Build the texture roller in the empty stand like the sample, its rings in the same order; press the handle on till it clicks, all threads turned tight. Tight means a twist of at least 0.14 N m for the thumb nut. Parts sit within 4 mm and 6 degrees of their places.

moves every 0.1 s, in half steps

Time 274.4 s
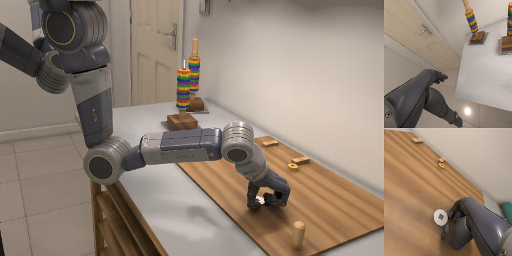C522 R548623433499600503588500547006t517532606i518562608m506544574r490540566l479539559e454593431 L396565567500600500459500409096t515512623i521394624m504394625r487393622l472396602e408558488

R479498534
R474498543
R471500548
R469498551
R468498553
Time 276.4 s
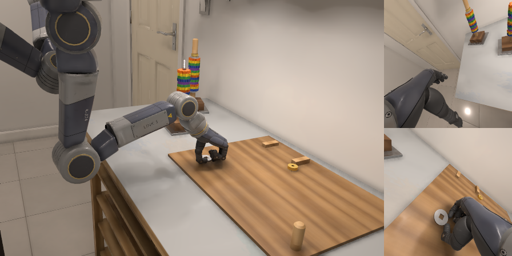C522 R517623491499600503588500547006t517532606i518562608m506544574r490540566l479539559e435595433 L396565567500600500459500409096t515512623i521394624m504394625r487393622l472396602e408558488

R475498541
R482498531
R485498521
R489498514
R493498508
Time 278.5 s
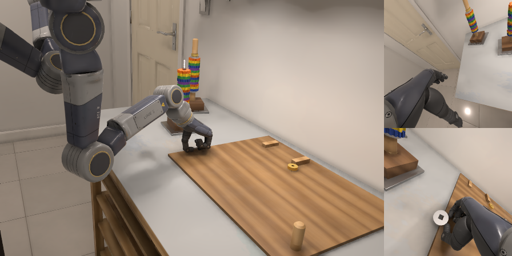C522 R508623509499600503588500547006t517532606i518562608m506544574r490540566l479539559e442595434 L396565567500600500459500409096t515512623i521394624m504394625r487393622l472396602e408558488

R495498504
hold
hold
hold
R498490499
R498482499t500496500i499504500
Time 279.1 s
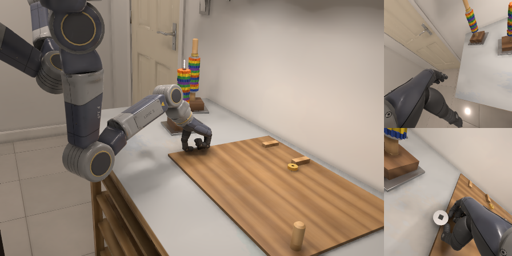C522 R507623510499600503588500547006t517532606i518562608m506544574r490540566l479539559e442595434 L396565567500600500459500409096t515512623i521394624m504394625r487393622l472396602e408558488

R496470502t500493500i499507500
R493462508
R491464515
R489472519
R489482514e523498504
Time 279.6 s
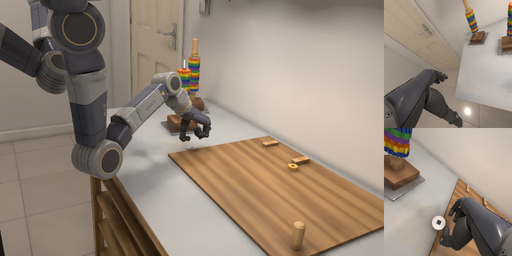C522 R506615513499600503588500547017t517525606i517569608m506544574r490540566l479539559e447594436 L396565567500600500459500409096t515512623i521394624m504394625r487393622l472396602e408558488

R493490508
hold
R497498501
hold
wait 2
Rt500497504i499504505
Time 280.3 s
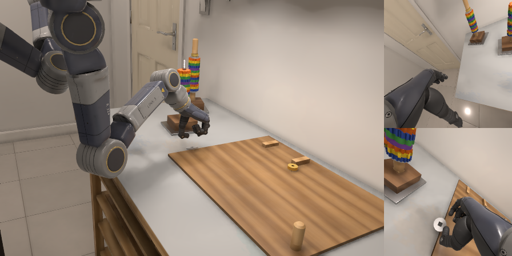C522 R505613514499600503588500547017t517525606i517569608m506544574r490540566l479539559e449594437 L396565567500600500459500409096t515512623i521394624m504394625r487393622l472396602e408558488

Rt500488513i497515514
Rt500476517i498528516
Rt499471512i500529508
Rt500476504
Rt498487499i501507499
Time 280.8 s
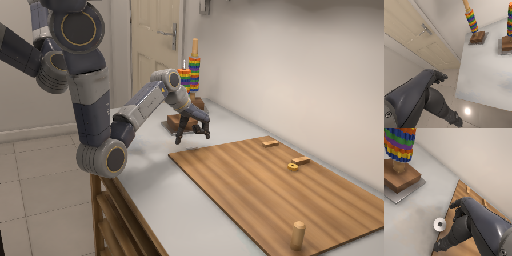C522 R505613514499600503588500547069t517490624i515604624m506544574r490540566l479539559e449594436 L396565567500600500459500409096t515512623i521394624m504394625r487393622l472396602e408558488

hold
hold
R499506502503500502500t499504501i500497501
R502514504t500511501i500489501
R502518501502500501500t500512501i500489501
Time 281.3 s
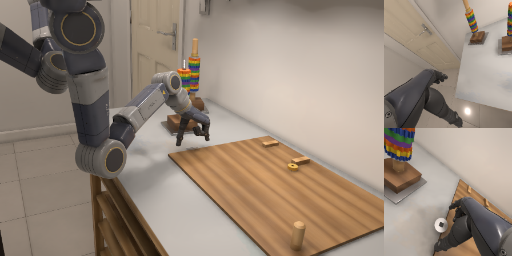C522 R505615515498600504588500547064t515493624i515600625m506544574r490540566l479539559e449594436 L396565567500600500459500409096t515512623i521394624m504394625r487393622l472396602e408558488

R498518499t500512500i500487500
R498516499t500511500i500487500
R498514499t500512500i500488500
R498512499t500505500i500495500
R498510499i500497500
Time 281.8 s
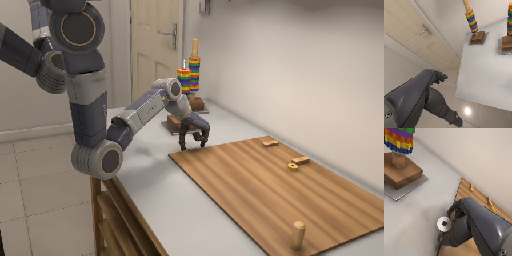C522 R505620515497600504588500547037t516511625i515582625m506544574r490540566l479539559e447595435 L396565567500600500459500409096t515512623i521394624m504394625r487393622l472396602e408558488

Rt500503500i500498500
R498500499
Rt500504500i500495500
Rt500504500
Rt500504500
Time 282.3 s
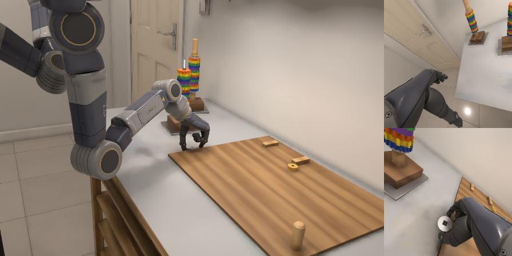C522 R505621515497600504588500547030t515516625i515576625m506544574r490540566l479539559e447595435 L396565567500600500459500409096t515512623i521394624m504394625r487393622l472396602e408558488

Rt500501500
Rt500505499i500494499m500500499r500500499l500500499
Rt500502500i500498500m500499500r500500501l501500500
Rt500507499i500494499m500500498r500500499l500500499
R498500499t500504500i500497500m500500501r500500501l500500501
Rt500504500m500500501
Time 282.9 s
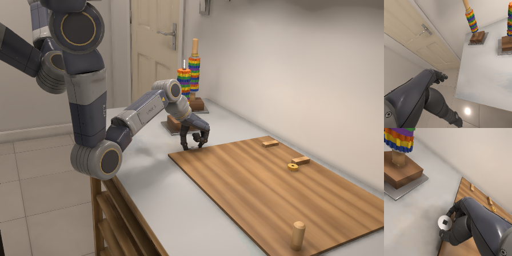C522 R505621515498600504588500547022t515521624i515572625m506544573r490540565l479539559e447595435 L396565567500600500459500409096t515512623i521394624m504394625r487393622l472396602e408558488

Rm500500501r499500500
Rt500508499i501492499m500500497r500500497l500500498
Rt500513497i501487497l501500497
R498498499m500500497r500500497
R498490499t501514497i502486497m500500497r500500497l501501497
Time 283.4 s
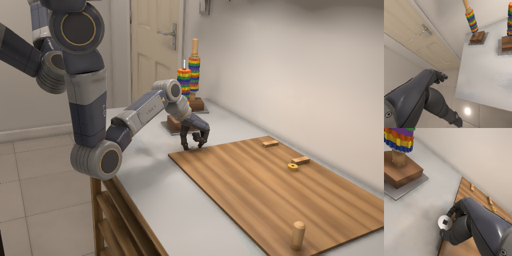C522 R505621515497600504588500547020t515522624i515570625m507544571r490540563l479539557e446595435 L396565567500600500459500409096t515512623i521394624m504394625r487393622l472396602e408558488

R498482499m500500497r500500497
R498476499m500500497r500500497l500500498
R498474499m500500497r500500497l500500498
R498478499
R498484499i501487497m500500497r500501498l500501498
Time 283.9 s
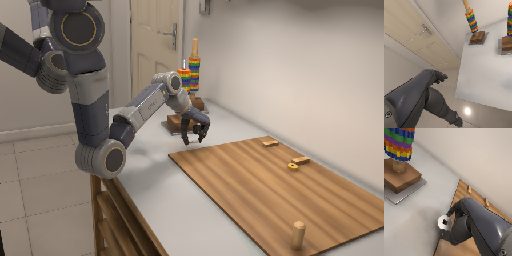C522 R505615515498600504588500547020t515522624i516570625m507544566r490540559l479540553e449594436 L396565567500600500459500409096t515512623i521394624m504394625r487393622l472396602e408558488

hold
R498496499
Rm500501498r500501499l500501499
hold
R497494501
R498478503t502514497r499501499l500500499
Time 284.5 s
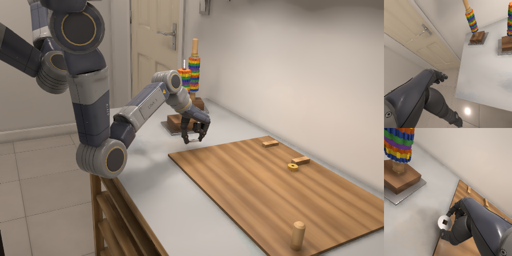C522 R505614515498600504588500547020t515522624i515570625m507545563r490542557l478542552e449594437 L396565567500600500459500409096t515512623i521394624m504394625r487393622l472396602e408558488

R495458509
R493434515502500501500
R494416522
R492406528504502500500
R491404534506502501500e573468553
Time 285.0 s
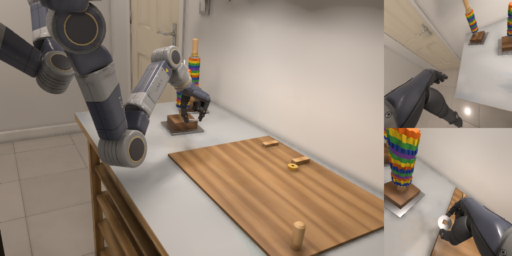C522 R504595520497600507589499546020t516522624i515570625m507545563r490542556l478542551e462591445 L396565567500600500459500409096t515512623i521394624m504394625r487393622l472396602e408558488

R489404538508504502500e572460559
R489406542510504503500
R487408546511504504500
R486410547511506504500
R485412552514506504500
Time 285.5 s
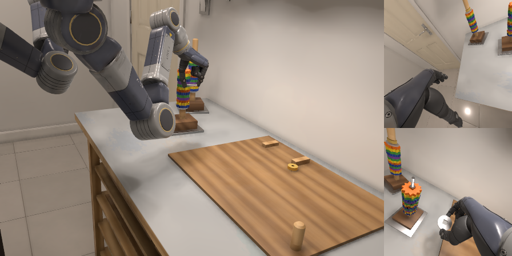C522 R501569533495599516591498542020t516522624i515570625m507545563r490542556l478542551e478578463 L396565567500600500459500409096t515512623i521394624m504394625r487393622l472396602e408558488

R485416556514504504500
R483432567514504504500
R481450575514506504500
R482472573511506502500e496466542
R482490566509504501500e494476529
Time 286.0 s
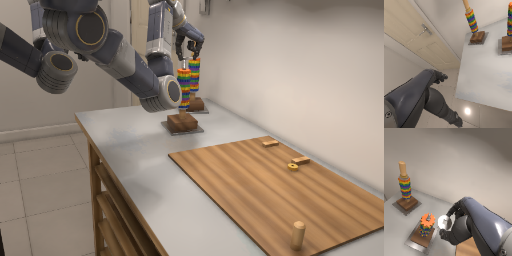C522 R498554551492596527593497538020t516522624i515570625m507545563r490542556l478542551e480566479 L396565567500600500459500409096t515512623i521394624m504394625r487393622l472396602e408558488

R485500552509502501500
R489502538
R493502524504502500500
R495500513
R497500505
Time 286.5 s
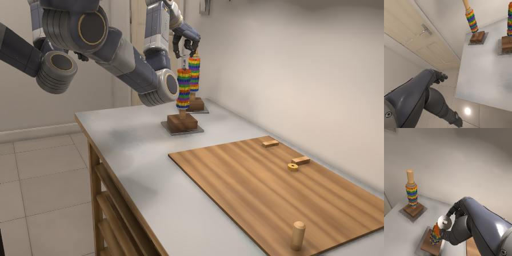C522 R495554563492594532593496535020t516522624i515570625m507545563r490542556l478542551e478563483 L396565567500600500459500409096t515512623i521394624m504394625r487393622l472396602e408558488

hold
hold
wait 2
R499506497498494499500
R499514497498490499500
R499526497
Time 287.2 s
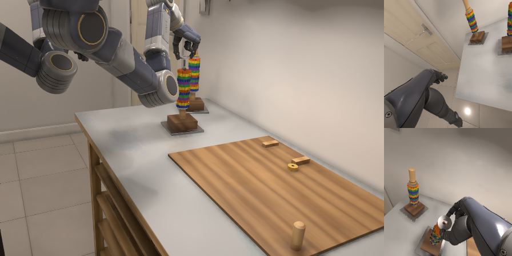C522 R495555563492594532592495538020t516522624i515570625m507545563r490542556l478542551e478565482 L396565567500600500459500409096t515512623i521394624m504394625r487393622l472396602e408557488

R499534497
R498534499
R497526498
R497518498t500514497r500501499
R498510499
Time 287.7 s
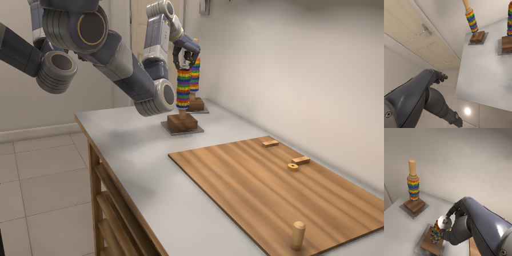C522 R495564563491595531592496539020t516522624i515570625m507545563r490542556l478542551e476570478 L396565567500600500459500409096t515512623i521394624m504394625r487393622l472396602e408557488

R498504499
Rt500511498i501490498
Rt500504500i500497500
Rt500499500i500501500
Rt500498500i500502500
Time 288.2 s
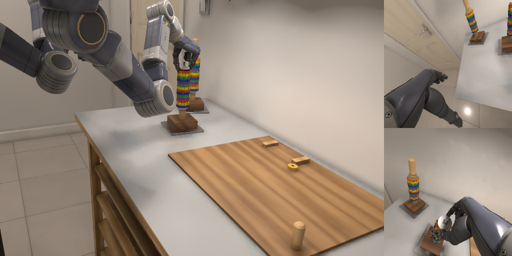C522 R495564563491594532592495539021t515522624i515571625m507545563r490543556l478542551e476570478 L396565567500600500459500409096t515512623i521394624m504394625r487393622l472396602e408557488

Rt500497500i500503500
Rt500496500i500504500
Rt500491500i500507500m500499505r500498504l501499504
Rt500493500i500506500m500498507r500499503l500499503
Ri500504500m500498507r500498506l501498505
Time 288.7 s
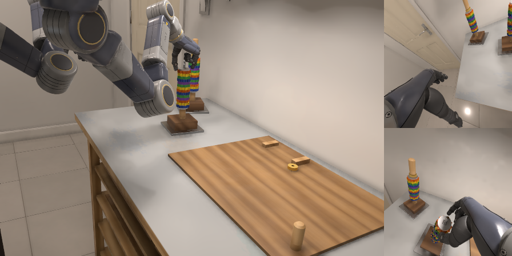C522 R495565563491594531592496539033t515513624i515579625m507543567r490542559l478541553e476570478 L396565567500600500459500409096t515512623i521394624m504394625r487393622l472396602e408558488

Rm500500506r500499504l500500503
Ri500501500l500500503
Rm500501503r500500502l500500502
Rr500500502
Rr500500502l501500501
Rr500500502l501500501
Rr500500502
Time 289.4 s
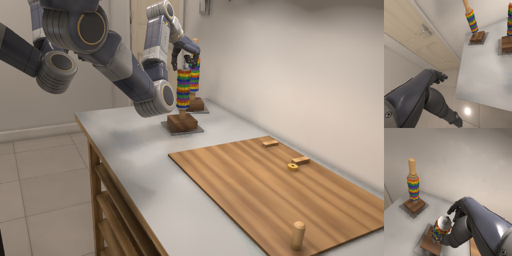C522 R495565563491594532592496539035t515512624i515581625m507543574r490540565l479540558e476570478 L396565567500600500459500409096t515512623i521394624m504394625r487393622l472396602e408557488

Rl500499501
hold
Rt500498501i501504501m499500505
Rt500490501i503512501m498505523
Rt500482500i505519500m498528543
Rt500480498i506517498m501552542
Ri504510498m502551525
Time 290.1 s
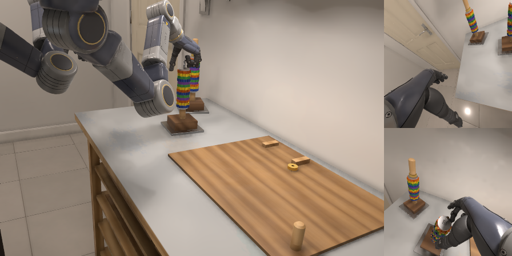C522 R495565563491594532592496539076t515494625i520601626m506570619r490540566l478539559e476570478 L396565567500600500459500409096t515512623i521394624m504394625r487393622l472396602e408557488

Rm501536506
Ri502503499m500517500
hold
Rm500502500
R500498493t500509501i500490501m500493500
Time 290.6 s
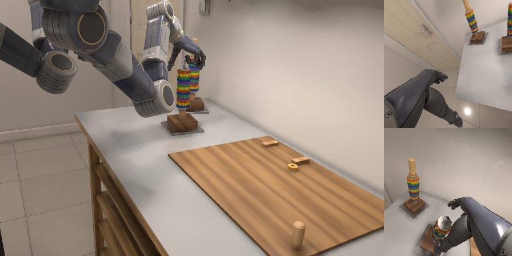C522 R495565563491594532592496539096t515488623i524606624m506606625r490540566l478539559e476570478 L396565567500600500459500409096t515512623i521394624m504394625r487393622l472396602e408557488

R508496475t500511501i500483501m500488500
R519492453t500514501i500485501m500488500
R534494432498502499500t500512500i500487500m500488500
R548502419496504500500t500512500i500487500m500488500
R561518422494510499500t500512500i500488500m500488500e513522452
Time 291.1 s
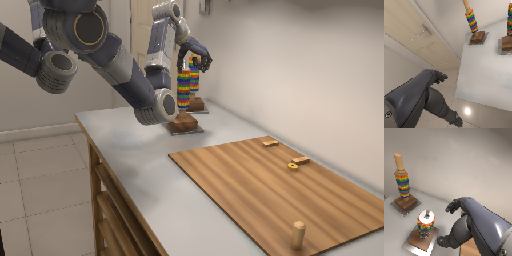C522 R501564551492595531592495538066t515506625i524585625m506590625r490540566l478539559e478574470 L396565567500600500459500409096t515512623i521394624m504394625r487393622l472396602e408557488

R567534431492514498500t500511500i500495500m500488500e510522452
R570542437492514498500t500508500i500495500m500493500
R572544438491516499500t500502500m500499500r500500499
R571544440491518499500t500498500i500499500m500499500r500499500
R571544440489518498500t500501500i500499500r500500501
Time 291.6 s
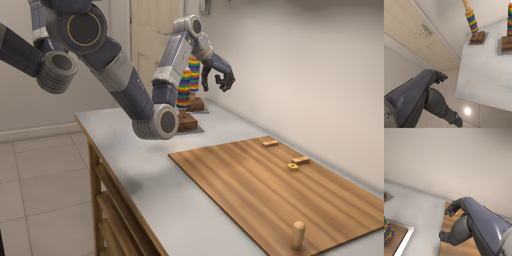C522 R523576531497597524597497524044t515517625i524574625m506578625r490540566l478539559e478580458 L396565567500600500459500409096t515512623i521394624m504394625r487393622l472396602e408558488

R573544441489516498500t501507499i500497500m500496499r500500499l501500499
R573546441491516499500t500501500i500500501m501500500r500501500l501500500
R571544440492518498500t500501500i500501500m500498500e505504473
R571544440491516499500t500499500r500500501l500500501
R571544440491516499500
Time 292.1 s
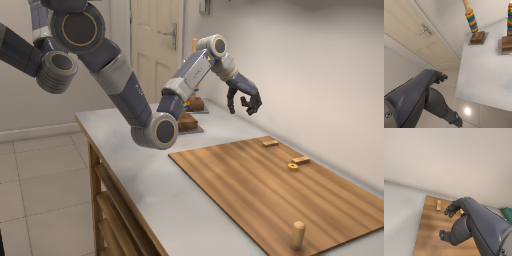C522 R544589514500599515600499509039t515520624i524574625m506574625r490540566l479539559e479582450 L396565567500600500459500409096t515512623i521394624m504394625r487393622l472396602e408557488

R573544441491518499500
R573544441491516499500
R574544439491516499500
R571544440491516499500
R569540443493516500500
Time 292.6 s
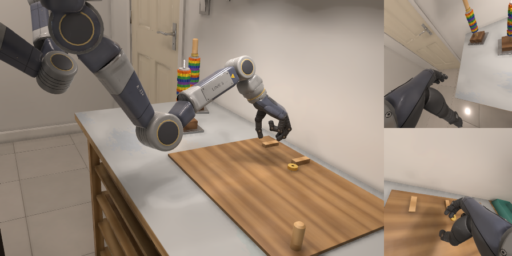C522 R565602497501600506600500493039t515520624i524574625m506574625r490540566l479539560e482580447 L396565567500600500459500409096t515512623i521394624m504394625r487393622l472396602e408558488

R560536450493514500500
R550528460493512500500e526480495
R538522467496510500500
R527516474497508501500
R516508484
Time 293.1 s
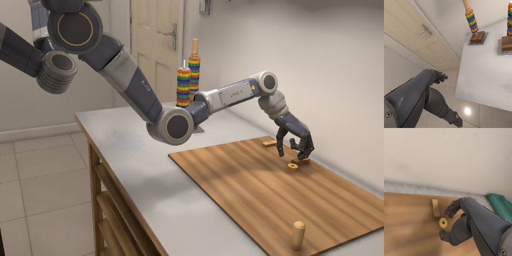C522 R579611486499600501598501482039t515520624i524574625m506574625r490540566l479539560e488576447 L396565567500600500459500409096t515512623i521394624m504394625r487393622l472396602e408558488

R508502491498502499500
hold
R498498499
hold
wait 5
R496496500
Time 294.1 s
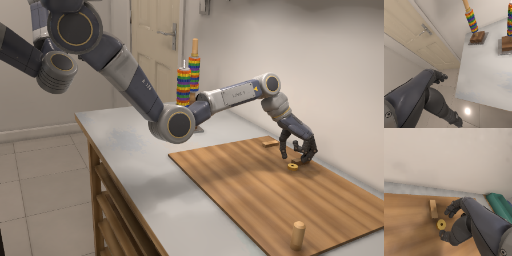C522 R580611485500600500598500481039t515520624i524574625m506574625r490540566l479539560e489575447 L396565567500600500459500409096t515512623i521394624m504394625r487393622l472396602e408558488

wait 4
R498498499
hold
hold
R499512497
R499524497
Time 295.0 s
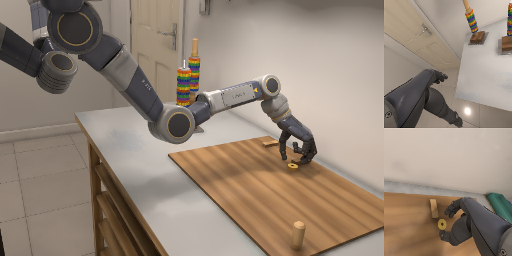C522 R580613485499600500598500481039t515520624i524574625m506574625r490540566l479539560e489575447 L396565567500600500459500409096t515512623i521394624m504394625r487393622l472396602e408558488

R498528496t500505500i500498500m500498500r500500499l500500499
R497524498t500503500i500497500m500497500l501500500
R498516499501500498500t500504500i500495500m500496500
R498510499t499500500i500498500m500499500
Rt500504500i500498500m500499500
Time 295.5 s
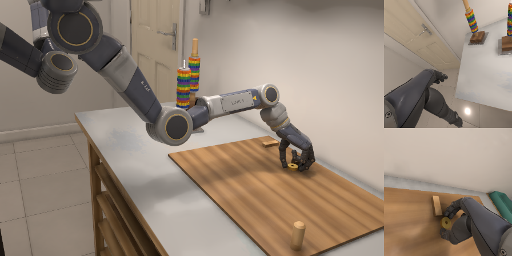C522 R580619485500600500598500481031t515524624i524570625m506570625r490540566l479539559e488576446 L396565567500600500459500409096t515512623i521394624m504394625r487393622l472396602e408558488

Rt500502500i500498500m500498500
Rt500503500
Rt500508498i500495499m500496499r500500498l500500498
Rt501514496i499493498m500494498r500500497l500500497
Rt501513496m500494498r500500497
R496494500t501512497i499493498r500500497l501500497
